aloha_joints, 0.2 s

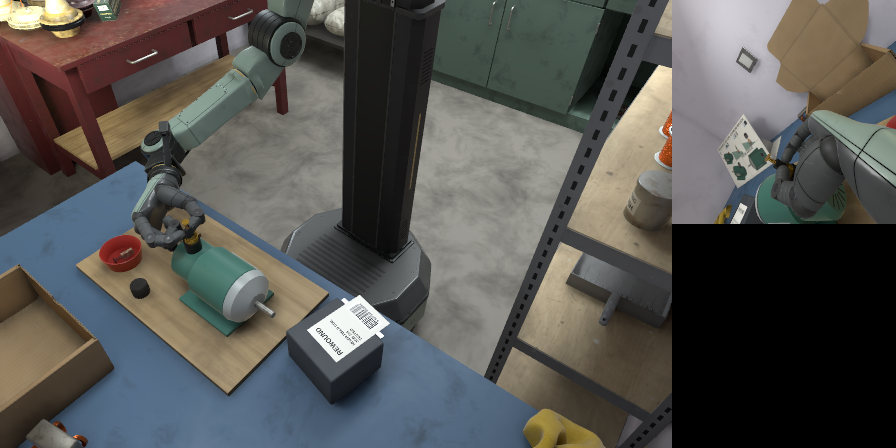R joints 8 21 49 93 -63 -17, 679 166 140, -5 100 -7, 100 4 -9, 0, tips 23 41 129, 25 68 131, 8 54 76, -13 51 67. Torso joints 789. Base. Camera 976 764 771, -54 -47 -70, -66 75 0
[0.140, 0.369, 0.860, 1.617, -1.099, -0.300, 0.00, 0.023, 0.041, 0.129, 0.025, 0.068, 0.131, 0.008, 0.054, 0.076, -0.013, 0.051, 0.067, 0.789, 0.000, 0.000, 0.000]

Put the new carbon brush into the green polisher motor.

[0.141, 0.353, 0.920, 1.550, -1.084, -0.256, 0.01, 0.023, 0.040, 0.129, 0.024, 0.069, 0.131, 0.008, 0.053, 0.076, -0.013, 0.050, 0.068, 0.789, 0.000, 0.000, 0.000]
